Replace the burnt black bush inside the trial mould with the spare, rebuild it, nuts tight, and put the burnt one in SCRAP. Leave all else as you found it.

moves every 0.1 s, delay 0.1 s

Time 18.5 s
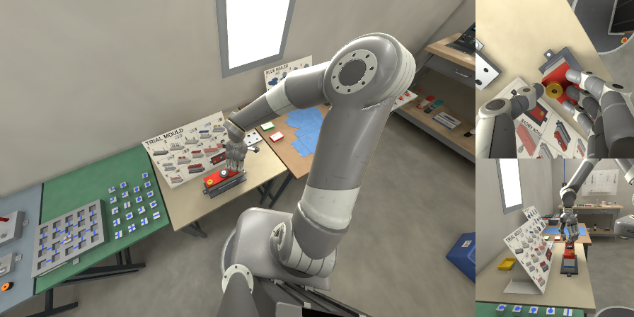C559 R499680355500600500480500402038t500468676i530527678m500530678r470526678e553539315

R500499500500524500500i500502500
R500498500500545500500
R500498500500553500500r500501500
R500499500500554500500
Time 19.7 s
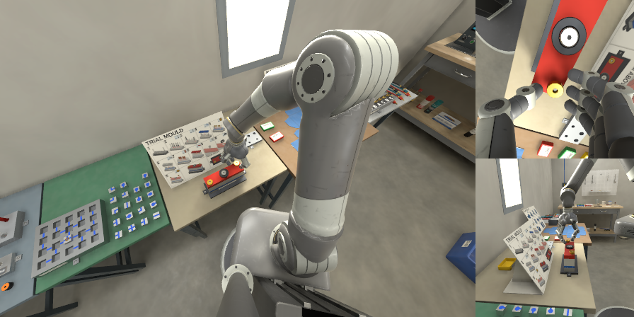C559 R499680355500600500431500573039t500468676i530530678m500530678r470529678e536534306

R500499500500554500500
R500500500500554500500
R500501500500554500500
R500500500500555500500
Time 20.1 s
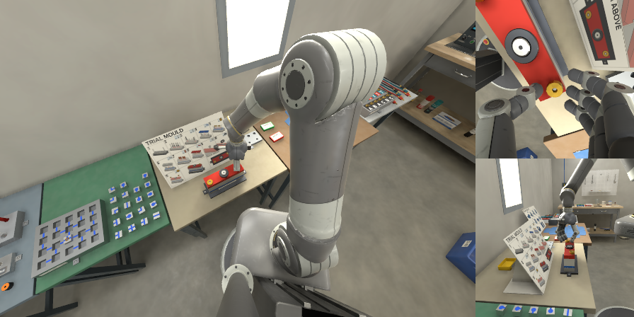C559 R499680355500600500509500600039t500468676i530530678m500530678r470529678e530533303

R500500499500555500500
R500500499500554500500
R500500500500554500500
R500499500500554499500
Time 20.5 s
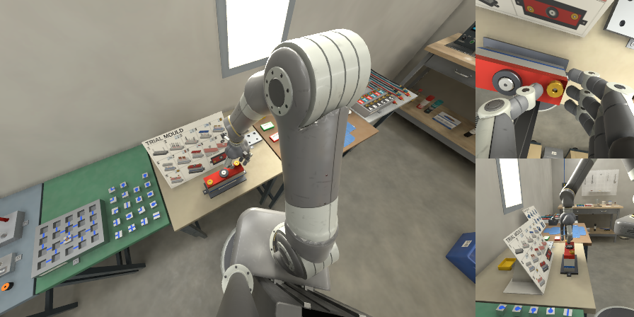C559 R498680355499600500581501558039t500468676i530530678m500530678r470529678e524532301

R501500500500555499500t500504500i500496500m500496500r500496500
R500500500500556500500t500505500i500495500m500495500r500495500
R500500500500556500500t500505500m500495500r500495500
R500501500500557500500t500505500i500495500m500495500r500495500
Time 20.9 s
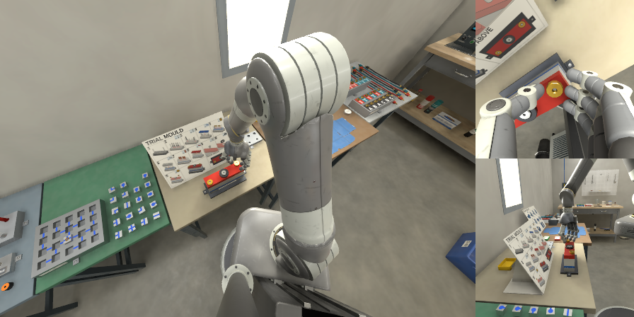C559 R499680355500600500597500476032t500471676i530526678m500526678r470526678e518533298

R500501500500556500500t500505500i500495500m500495500r500495500
R500501500500549499500t500502500i500499500m500499500r500499500
R500501500500538499500t500507498i500498499m500496499r500497499
R501501500500514500500t500513495i500495498m500493497r500495498
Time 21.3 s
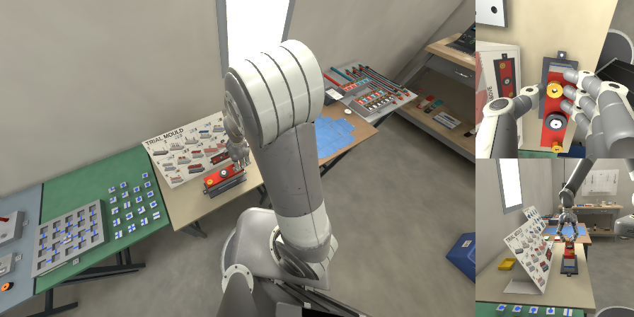C559 R498680355500600500551500414027t500474676i530522678m500524678r470522678e511534295

R501501500500488500500t500517493i500493497m500490496r500493497
R501501499500465500500t500515494i500494498m500490497
R501500498500449500500t500515495i500495499m500489497r500495499
R501500498500442500500m500488497
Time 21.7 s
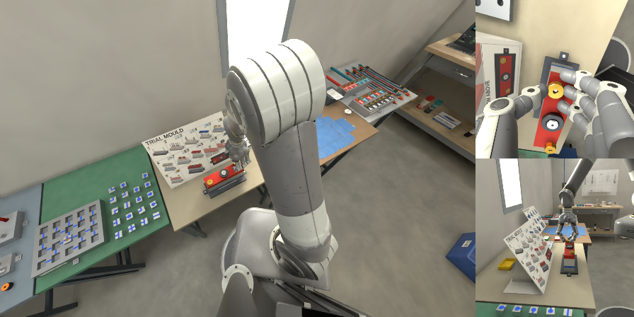C559 R498680355500600500572500431023t500477675i530516675m500524678r470516675e512534295

R502500499500441500500r500498500
R502500499500441500500e520498508
R502500499500441500500t500512496i500500501
R503500499500442500500t500510497i500501501m500489497r500501501
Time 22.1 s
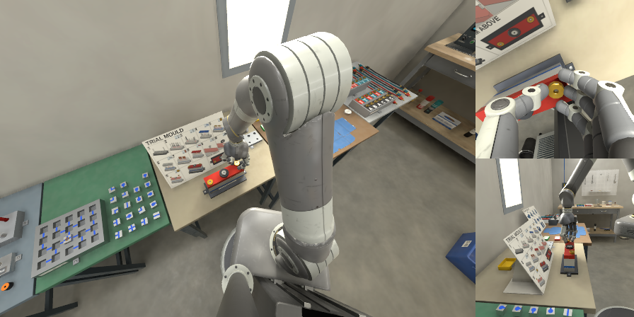C559 R498680355500600500599500513023t500478675i530514675m500524678r470514675e519533299

R503500500500444500500t500509497i500502501m500490497r500502501
R502500500500444500500t500508497i500503500m500492498r500503501
R502500501500444500500t500506498i500503501m500493499r500503501
R502500501499444500500m500492498
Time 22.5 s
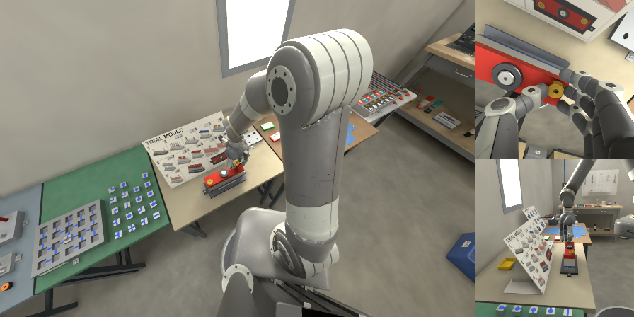C559 R498680355500600500554500584024t500477675i530516676m500524678r470515676e525532301

R502500501499444500500
R501501501500444501500t500507498m500491498
R501501501500444501500
R501500501500444500500m500492498
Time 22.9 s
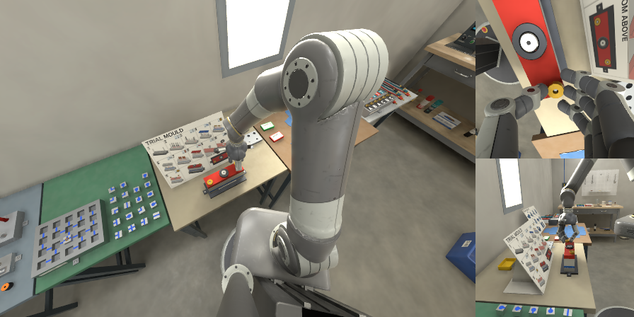C559 R498680355500600500473500596024t500477675i530517677m500524678r470517677e531533304

R500500501500444500500m500491498r500499500
R500501501500444500500
R500500501500444500500
R500500501500445500500t500506498r500501500
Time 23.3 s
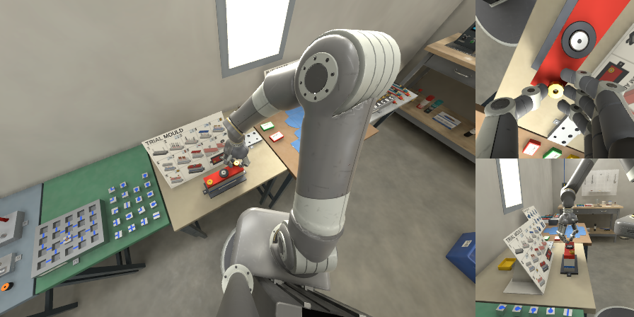C559 R499680355500600500409500542024t500477675i530517677m500524678r470516677e537534307

R500501501500445500500m500492498
R499500500500445500500t500505499i500501500m500493498
R499500500500445500500m500492498
R499501500500445500500
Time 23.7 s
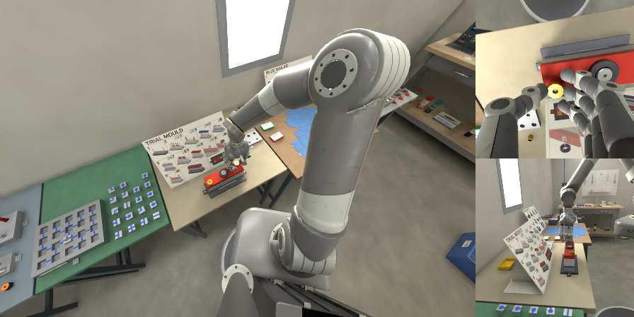C559 R499680355500600500409500459024t500476676i530518677m500524679r470517677e544535310

R500501500500445500500m500493498
R500501500500449500500
R500501500500462500500
R499500499500480500500t500504499m500495499
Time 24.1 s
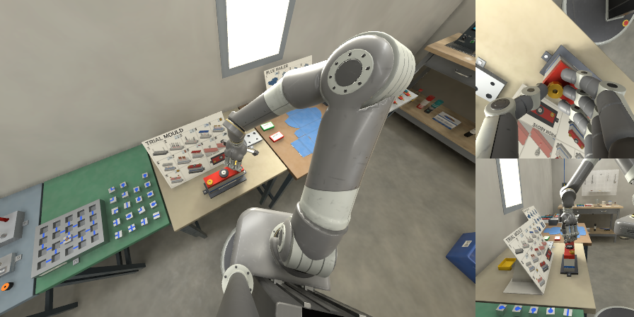C559 R499680355500600500465500406024t500476676i530518677m500523678r470517677e551538313

R499499499500508500500t500501500m500498500
R500499499499532500500t500499500i500501500m500501500r500501500
R500499499499546500500t500498500i500503500m500502500r500503500
R500499500500552500500t500497499i500504500m500504499r500504500
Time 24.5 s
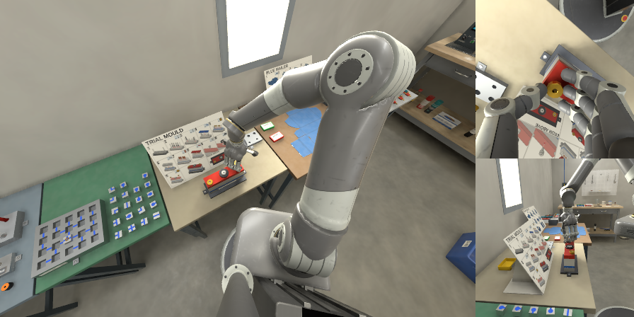C559 R499680355500600500445500416027t500475676i530519677m500524679r470518677e551538313

R500500500500554500500t500496499i500506500m500505499r500506500
R500500499500555500500t500493500i500508501m500505500r500508501
R500499500500555500500t500495500i500507501m500503500r500508501
R500500500500555500500t500497500m500501500
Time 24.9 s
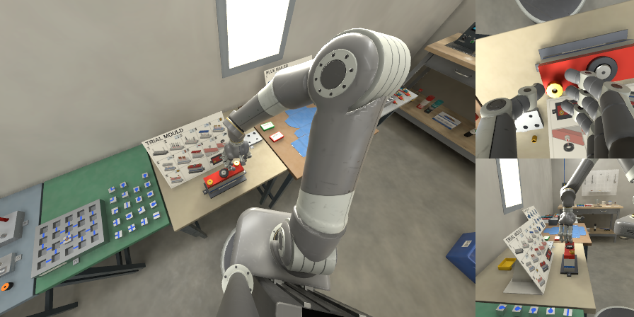C559 R499680355500600500401500485036t500470676i530526677m500529678r470525677e544535310

R500500501500554500500
R500500500500554500500
R500500500500555499500i500501500
R501499500500555500500
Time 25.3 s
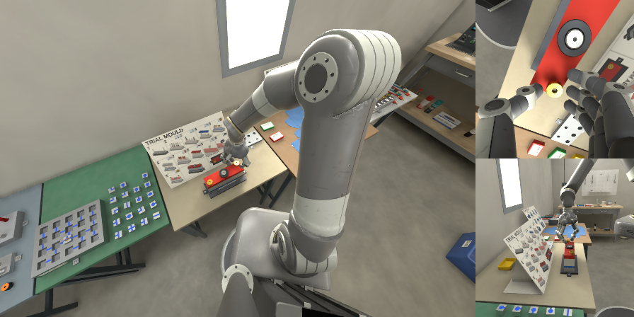C559 R499680355500600500424500565038t500468676i530529678m500530678r470529678e537534306

R500499500500554500500
R500500499500554500500
R500500500500554500500
R500500500500555500500
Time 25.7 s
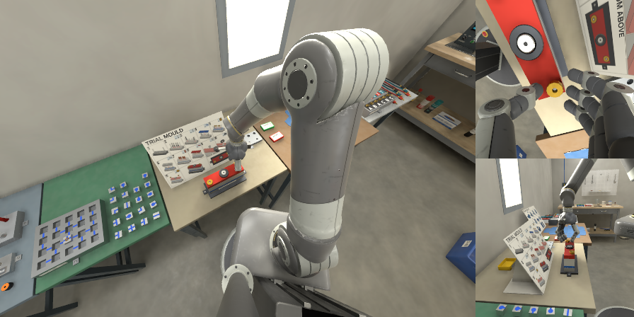C559 R499680355500600500499500600038t500468676i530529678m500530678r470529678e531533303

R500500500500555500500
R500500499500554500500
R500500500500554500500
R500500500500554500500e490500496
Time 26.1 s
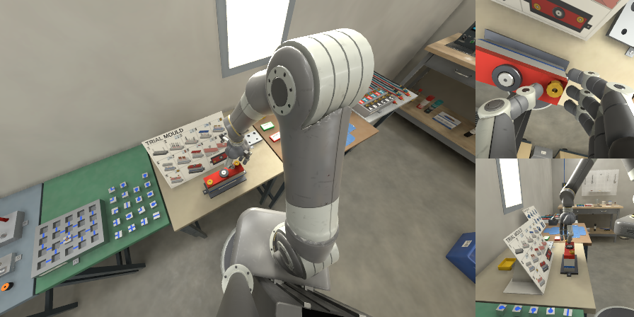C559 R499680355500600500575500567038t500468676i530529678m500530678r470529678e525532301

R501500500500555499500
R501500500500556499500
R499500500500557500500t500505500i500495500m500495500r500496500
R500501500500557500500
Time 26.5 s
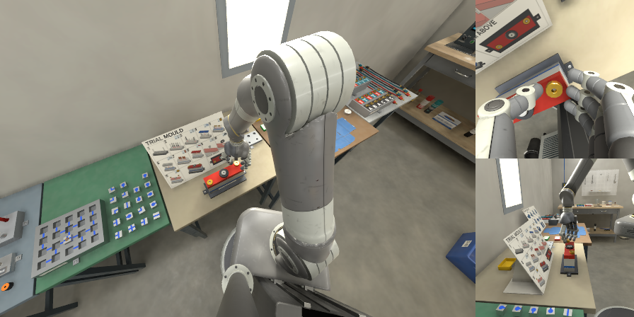C559 R499680355500600500599500486038t500468676i530529678m500530678r470529678e519533298

R501501500500557500500i500495500m500495500r500496500
R500501499500557500500t500505500i500495500m500495500r500496500
R500501499500550499500t500505500i500496500m500495500r500496500
R500501500500527499500t500501500i500499500m500499500r500501500
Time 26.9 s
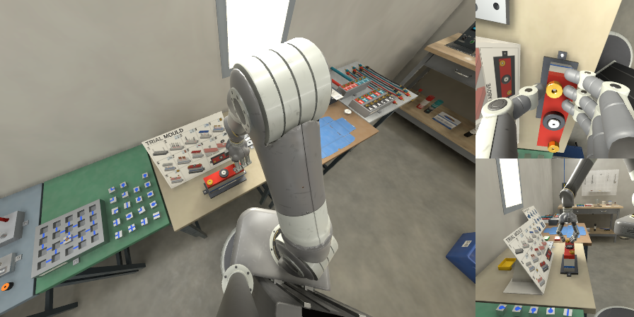C559 R499680355500600500552500415027t500473676i530523678m500524678r470524678e513533295

R500501500500507500500t500507498i500498499m500497499r500498499
R501500500t500512495i500495498m500494497r500495498
Rt500516494i500493498m500492497r500493498
R501500500500492500500t500514494m500492497
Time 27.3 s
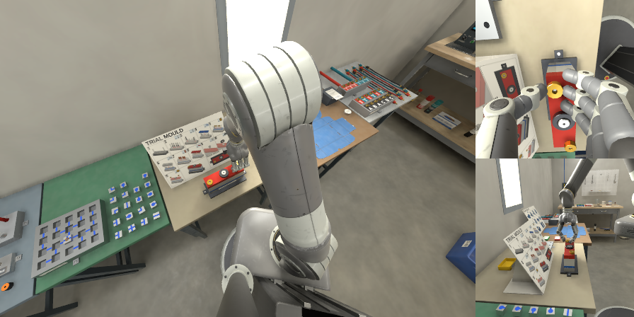C559 R498680355500600500539500408023t500476675i530519677m500523678r470521677e510534294

R501500499500470500500t500515495i500495499m500489497r500495499
R501499498500451500500m500488497
R501499499500443500500
R502499499500441500500t500513496
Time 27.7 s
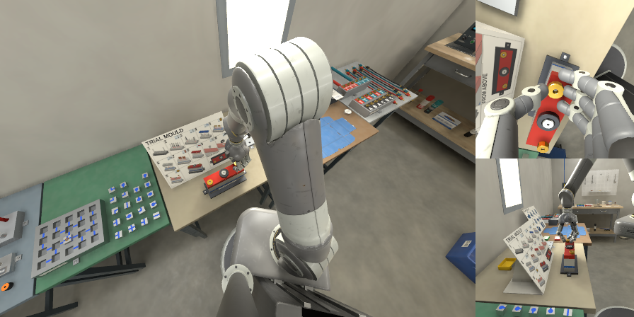C559 R498680355500600500580500440022t500478675i530514676m500523678r470515675e513534296

R502499499500441500500t500511496m500489497
R502500499500442501500t500509497i500501501m500490498r500501501
R502500500500443501500t500508497i500502501m500492498r500502501
R502500500500443500500t500506498i500503501r500503501
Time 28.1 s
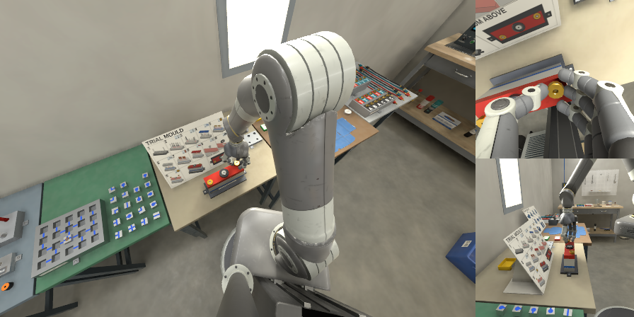C559 R498680355500600500597500524023t500478675i530514676m500524678r470515676e520533299

R502500500500444500500t500506498m500493498
R502500500500444501500t500505499i500503501r500503501
R501500501500444501500i500502500
R501500501500444500500t500506498i500501500r500501500
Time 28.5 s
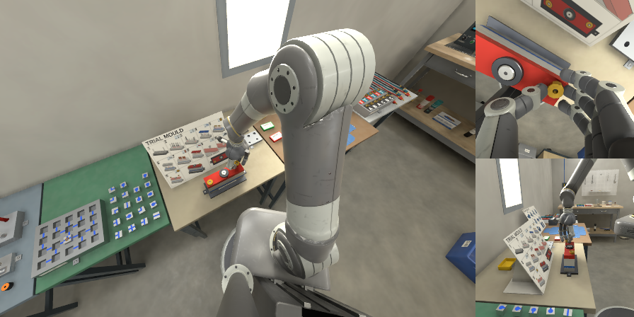C559 R499680355500600500545500589023t500477676i530517677m500523678r470518677e526533302

R501500501500444500500
R501500501500445500500t500508498i500499500m500492498r500499500e518502508
R501500501500444500500
R500500501500444500500t500508497i500498500m500491498r500498500
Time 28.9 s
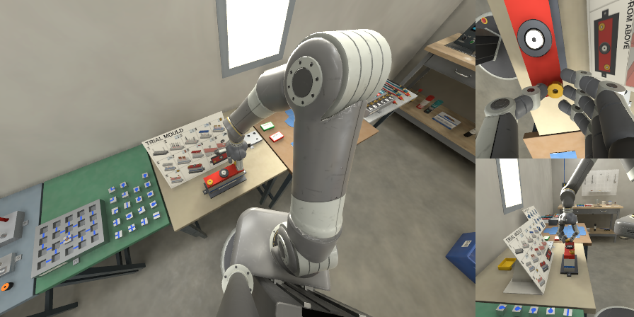C559 R499680355500600500462500593023t500477676i530517677m500523678r470518677e533533305

R500500501500445500500t500507498i500499500m500492498r500499500
R500500501500445500500t500506498m500493498
R500500500500445500500t500504498i500501500m500494498r500501500
R500500500499445500500t500503499i500502501r500502501
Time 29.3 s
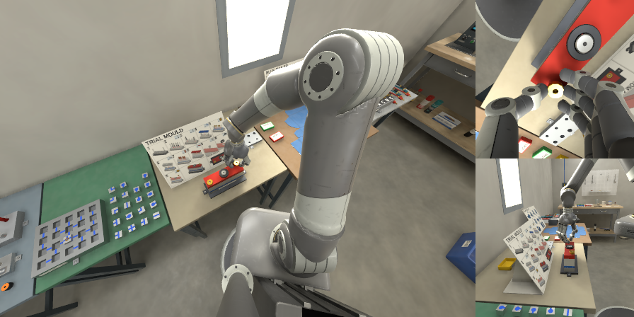C559 R499680355500600500405500532023t500477676i530516677m500523679r470517677e539534308

R499500500499446500500
R500500500500446500500m500493498
R500500499500445500500t500505499
R500500500500445500500
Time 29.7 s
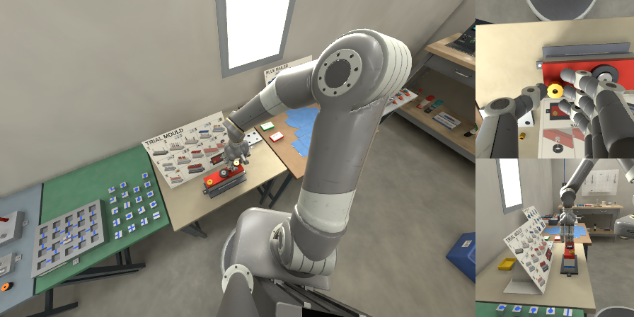C559 R499680355500600500414500450024t500476676i530518678m500523678r470519678e546536311

R500500500500448500500
R500500499500455500500m500494499
R500500499500469500500t500503499m500497499
R500499499500493500500t500501500m500499500
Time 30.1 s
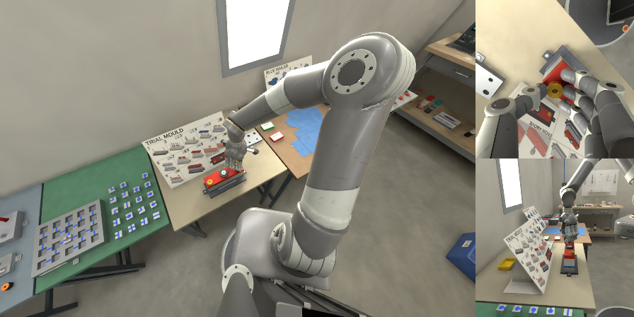C559 R499680355500600500470500405024t500476676i530518678m500523678r470519678e552539314

R500498499500518500500t500499500i500501500m500501500r500501500
R500499499500538500500t500497500i500503500m500503500r500503500
R501499500500549500500t500496500i500505500m500504500r500505500
R500499500500553500500t500494499i500509500m500506499r500508500
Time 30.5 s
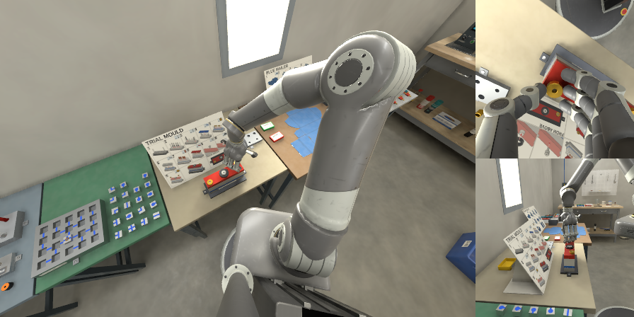C559 R499679355500600500439500421029t500473677i530519678m500525679r470520678e551538313

R500500500500554500500t500494499i500509500m500506499r500508500
R500500500500555500500t500496499m500502499
R500500501500555500500
R500500500500554500500m500499500
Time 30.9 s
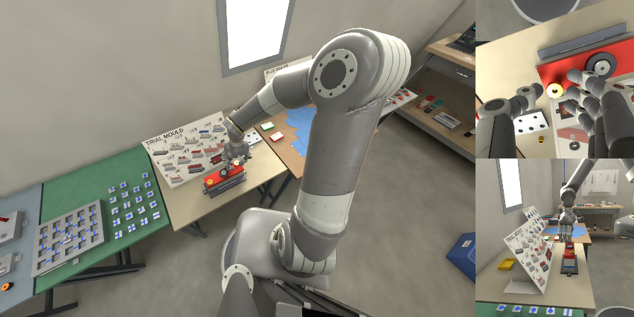C559 R499679355500600500400500494039t500468676i530528678m500530678r470528678e544535309

R500499500500554500500
R500499500500555500500
R500500500500555500500t500501500
R501500500500554500500
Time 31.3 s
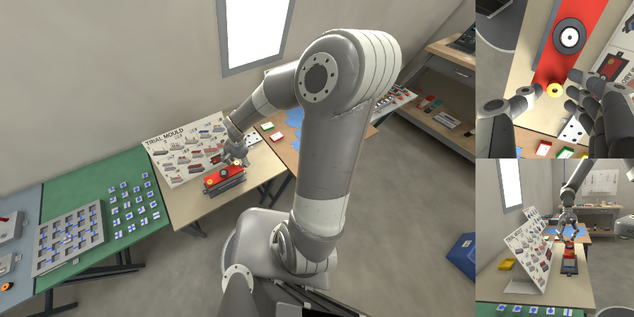C559 R498679355500600500430500571038t500468675i530529678m500529678r470529678e537533306

R500500500500554500500
R500500499500554500500
R500500499500555500500
R500500500500555500500
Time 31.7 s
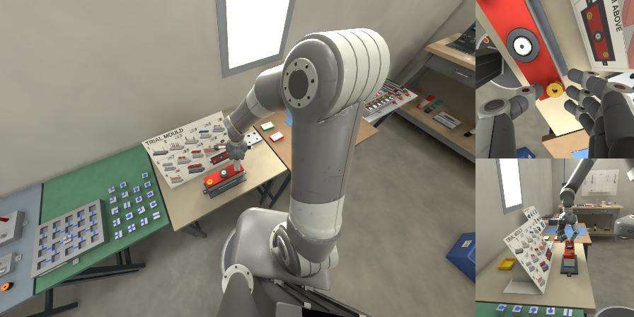C559 R499679355500600500507500600038t500469675i530529678m500529678r470529678e531533303

R500500500500554500500
R500500500500554500500
R500500500500555499500
R500500500500554499500
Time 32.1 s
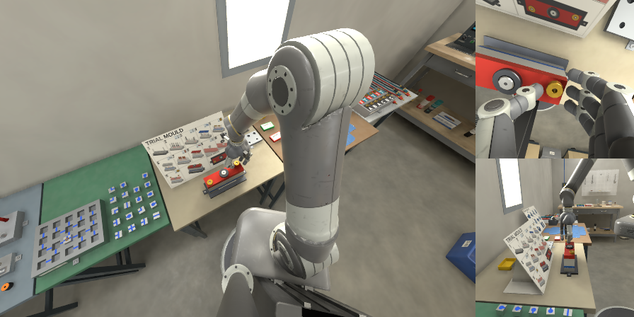C559 R499679355500600500580501560038t500469675i530529678m500529678r470529678e525532301

R500500500500554500500
R501500500500555500500t500504500i500496500m500496500r500496500
R501500499500556500500e489500494
R500500500500557500500i500496500m500496500r500496500
